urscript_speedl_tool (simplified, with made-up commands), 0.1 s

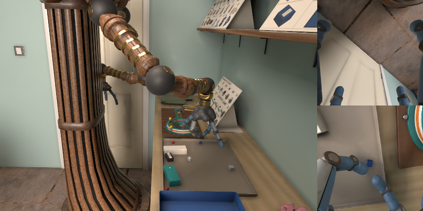R 242 562 1189, -2 100 2, 83 0 56, 19, tips 0 -19 163, 146 0 157, 0 19 163, -144 0 159. L -441 610 1897, 0 100 0, -1 0 -100, 195, tips 0 110 179, 110 0 179, 0 -110 179, -110 0 179. Base. Camera 611, 1 31 95, 100 -2 0

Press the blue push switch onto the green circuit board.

right: speedl(in_tool([-0.002, -0.002, -0.013, 0.03, -0.01, 1.12]), a=5)
right: rq_move(230)
right: set_thumb([0.000, 0.000, 0.000])
right: set_index([0.000, 0.000, 0.000])
right: set_middle([0.000, 0.000, 0.000])
right: set_ring([0.000, 0.000, 0.000])
left: speedl(in_tool([0.000, 0.000, 0.000, 0.00, 0.00, 0.00]), a=5)
left: rq_move(0)
left: set_thumb([0.000, 0.000, 0.000])
left: set_index([0.000, 0.000, 0.000])
left: set_middle([0.000, 0.000, 0.000])
left: set_ring([0.000, 0.000, 0.000])
set_base([0.000, 0.000, 0.00])
